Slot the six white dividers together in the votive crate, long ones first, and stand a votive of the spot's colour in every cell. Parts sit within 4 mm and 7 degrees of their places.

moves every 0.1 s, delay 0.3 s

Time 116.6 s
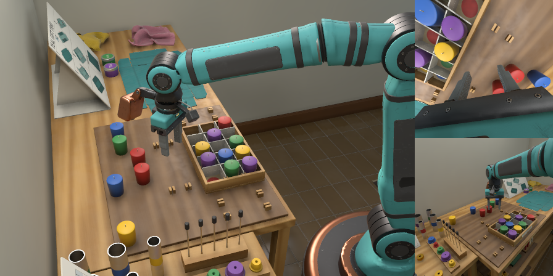C537 R467684481500600501454500411057

R479499488
hold
hold
hold
R500507500
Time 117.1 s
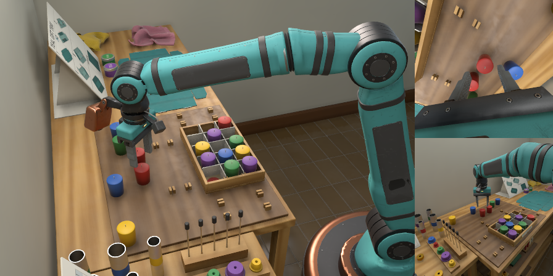C537 R452684473500600500454500411057

R500516500
R500524500
R501525500
R502520500
R501512500500500500500
R501506500
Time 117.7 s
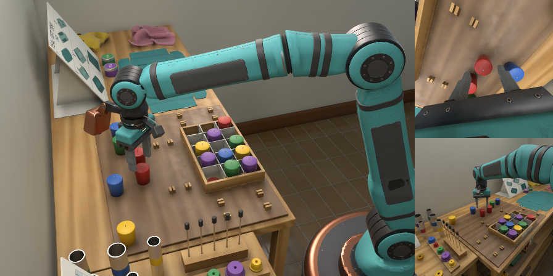C537 R451690473500600500454500411057

hold
hold
R501498500500500500482
hold
hold
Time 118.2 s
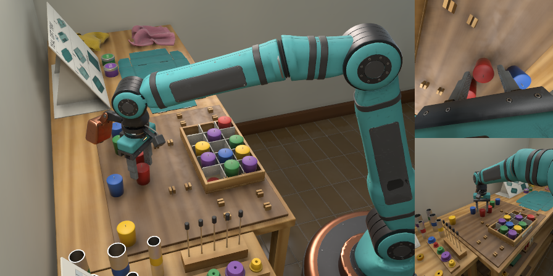C537 R451695473500600500454500411057

hold
R501497500
R501490500
R502480500
R504463500
R510451499
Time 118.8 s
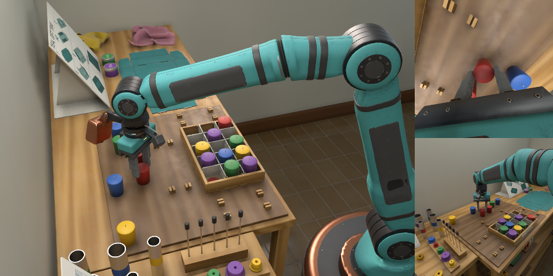C537 R451695473500600500454500411042

R524450499
R540460498
R556475497
R564488497
R568496496
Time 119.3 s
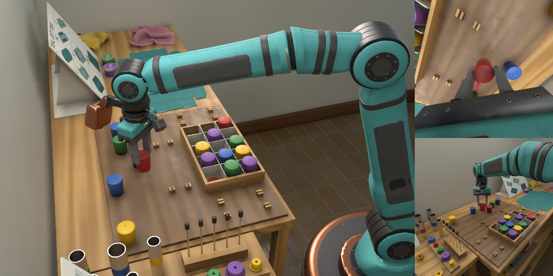C537 R454681473500600500454500411042

R569499496
R569499496
R566499497
R555500498
R541500498
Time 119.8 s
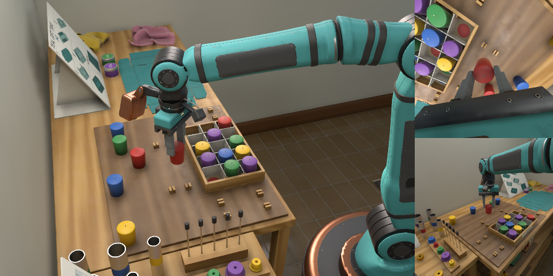C537 R479675471500600500454500411042

R523500499
R511499499
hold
hold
R501510500
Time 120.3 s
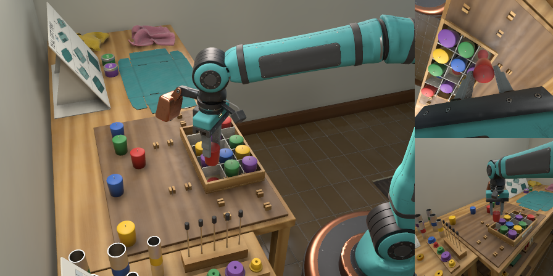C537 R500675470500600500454500411042

R501523500
R501537500
R501542500
R501537500
R501526500
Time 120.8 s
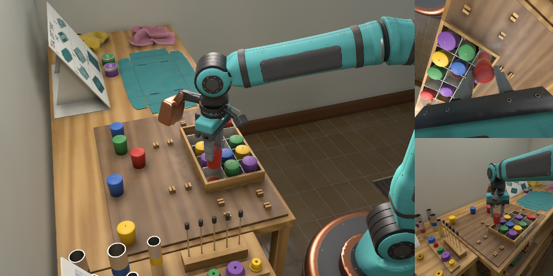C537 R501680470500600500454500411042

R501515500
R501508500
hold
R501501500500500500515
hold
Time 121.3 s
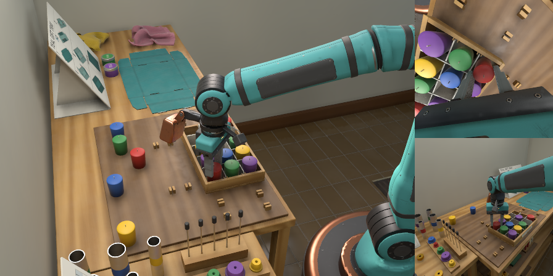C537 R501693470500600500454500411042

hold
hold
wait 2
R501489500
R499479498
R492472491
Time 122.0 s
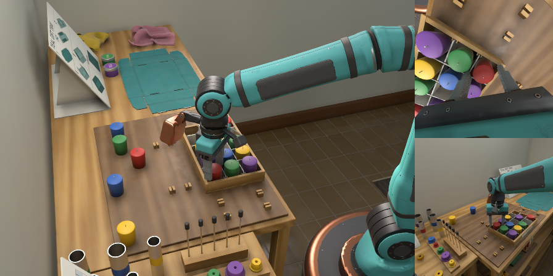C537 R501693470500600500454500411057

R483472482
R469480469
R458489459
R451496451
R448500449
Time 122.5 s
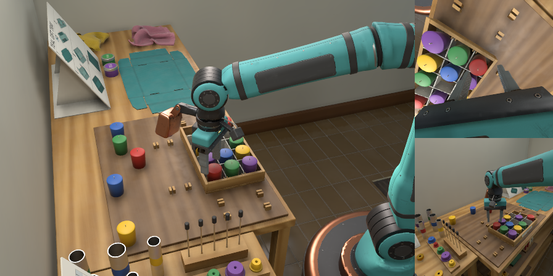C537 R497685467500600500454500411057

R448500448
R448500448
R448500448
R448500448
R449500449
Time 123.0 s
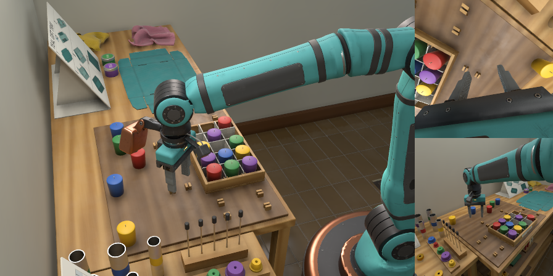C537 R475684445500600501454501411057

R451500451
R459500459
R469499470
R483499483
hold
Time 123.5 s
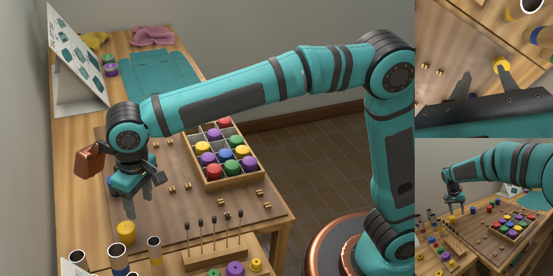C537 R455684426500600501454501411057

hold
hold
hold
hold
hold
R501498502
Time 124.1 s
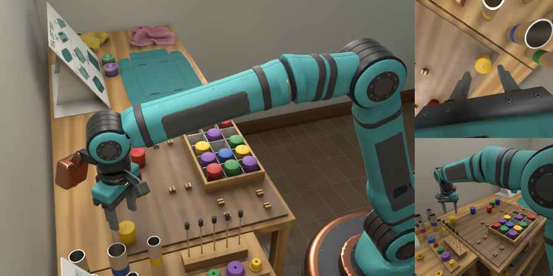C537 R449684419500600500454500411057

hold
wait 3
R501507501
R502516501
R502524501
R502525501
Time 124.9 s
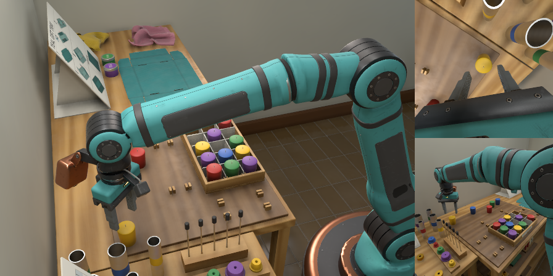C537 R449684420500600500454500411057

R501519501
R501512501
R501505501
R501502500
hold
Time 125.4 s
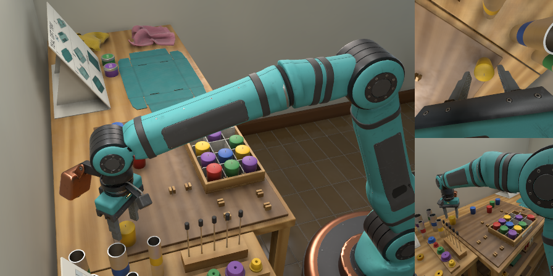C537 R449693420500600500454500411057

R501499500500500500482
hold
hold
hold
R501497501
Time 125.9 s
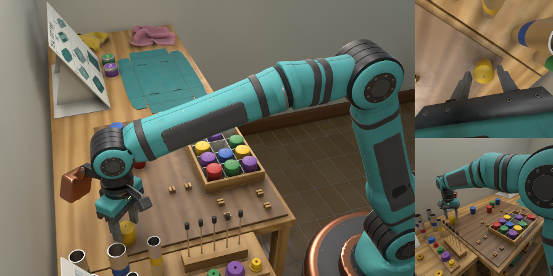C537 R449695420500600500454500411042

R501489501
R501477502
R503460505
R506449511
R513450526
R520461542
R526477556
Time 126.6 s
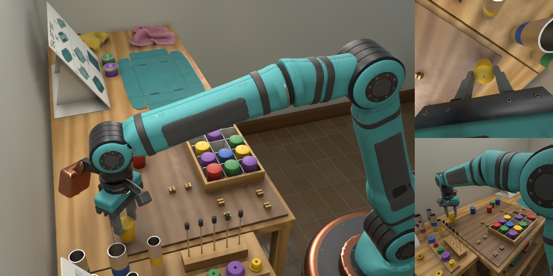C537 R449689420500600500454501411042

R530489563
R531496566
R532498567
R532499567
R532499566
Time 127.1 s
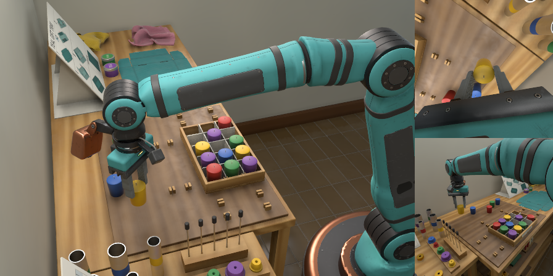C537 R457675436500600500454500411042

R532499566
R532499566
R532499566
R532499566
R531498566
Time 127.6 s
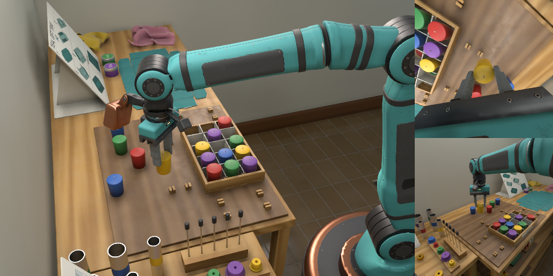C537 R471675467500600500454500411042

R531499566
R531498566
R531499566
R531499566
R530499563
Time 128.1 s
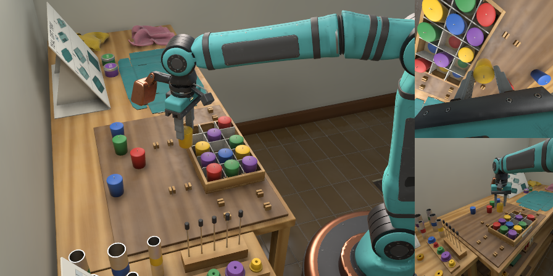C537 R484675494500600500454500411042

R525499552
R519499539
R511499522
R505499510
hold
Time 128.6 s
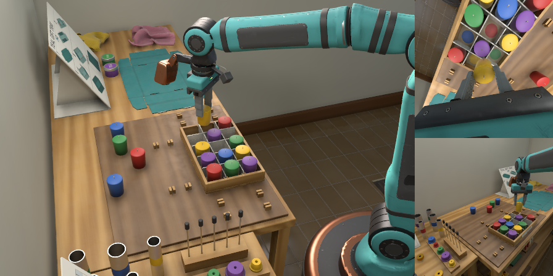C537 R495675518500600499454499411042

hold
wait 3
R501499498
hold
hold
R501498498
